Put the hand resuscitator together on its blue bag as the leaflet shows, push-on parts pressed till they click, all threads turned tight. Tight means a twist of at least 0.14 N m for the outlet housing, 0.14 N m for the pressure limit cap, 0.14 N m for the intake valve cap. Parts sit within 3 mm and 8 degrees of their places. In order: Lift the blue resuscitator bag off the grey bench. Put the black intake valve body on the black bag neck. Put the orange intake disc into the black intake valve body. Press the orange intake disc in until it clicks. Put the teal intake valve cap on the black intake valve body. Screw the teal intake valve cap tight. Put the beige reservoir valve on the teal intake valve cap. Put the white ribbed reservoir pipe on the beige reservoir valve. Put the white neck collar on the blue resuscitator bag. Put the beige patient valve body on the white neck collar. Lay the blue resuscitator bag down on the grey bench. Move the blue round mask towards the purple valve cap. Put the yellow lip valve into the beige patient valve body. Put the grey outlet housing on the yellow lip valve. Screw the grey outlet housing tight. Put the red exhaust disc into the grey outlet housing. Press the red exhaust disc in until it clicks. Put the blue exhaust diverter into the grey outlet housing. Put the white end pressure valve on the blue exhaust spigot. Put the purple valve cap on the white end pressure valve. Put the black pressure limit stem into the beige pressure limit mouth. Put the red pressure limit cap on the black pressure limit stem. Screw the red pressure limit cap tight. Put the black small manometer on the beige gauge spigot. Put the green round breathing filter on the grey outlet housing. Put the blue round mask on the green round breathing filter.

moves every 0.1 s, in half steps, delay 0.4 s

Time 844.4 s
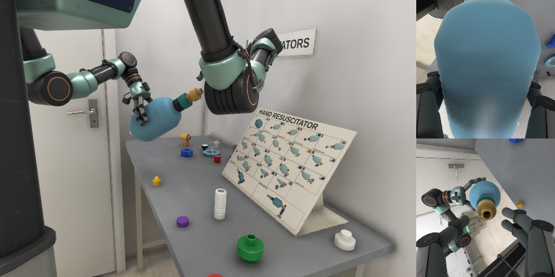C515 R498513472423558527552581474054t500464645i512535646m488535646e512510389 L450546489551582474536507593117t500567646i512433647m488433647e388516433

R560466555524540447500t500497501i500502501m500502501
R567464544523540445500
R561478523519534451500
R543520489508522461500
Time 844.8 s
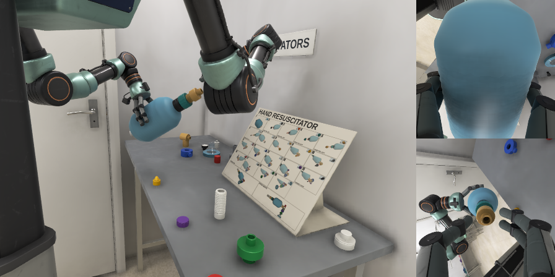C515 R501513475431564535558577473043t500470645i512530646m488530646e511510390 L450546489551582474536507593117t500567646i512433647m488433647e388516433

R522560460494508472500
R508590438484500478500
R499604426479494482500
R494606417477492483500
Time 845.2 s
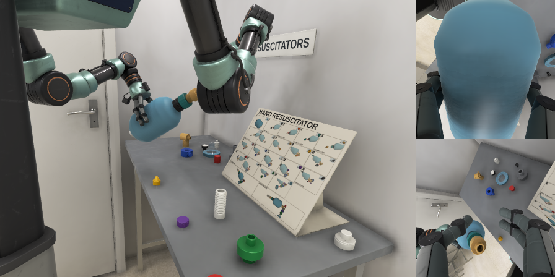C515 R514507485470575559575557466046t500468645i512531647m488531647e507511391 L450546489551582474536507593117t500567646i512433647m488433647e388516433

R491600414476490485500
R488596407474488486500
R487590403474488486500
R485588397474486486500
